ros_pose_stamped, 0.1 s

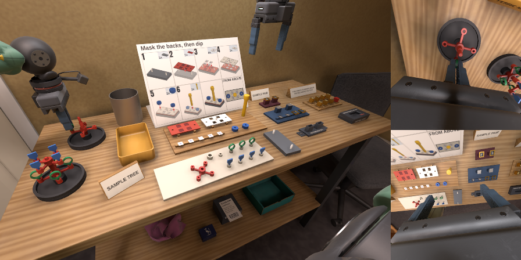R 573 -547 266, 0 0 -100, 0 -100 0, 110. L 744 80 70, 0 0 -100, -99 11 0, 5. Camera 136 -46 390, 71 -39 -58, -48 -88 0
right_pose: {position: {x: 0.5734, y: -0.5466, z: 0.2664}, orientation: {x: -1.000, y: 0.000, z: 0.001, w: 0.001}}
right_gripper: {position: 0.1100}
left_pose: {position: {x: 0.7437, y: 0.0800, z: 0.0699}, orientation: {x: -0.665, y: 0.746, z: -0.001, w: 0.001}}
left_gripper: {position: 0.0046}

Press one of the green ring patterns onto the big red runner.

right_pose: {position: {x: 0.5741, y: -0.5464, z: 0.2661}, orientation: {x: -1.000, y: 0.000, z: 0.002, w: 0.001}}
left_pose: {position: {x: 0.7436, y: 0.0802, z: 0.0679}, orientation: {x: -0.668, y: 0.744, z: 0.000, w: 0.001}}
left_gripper: {position: 0.0000}
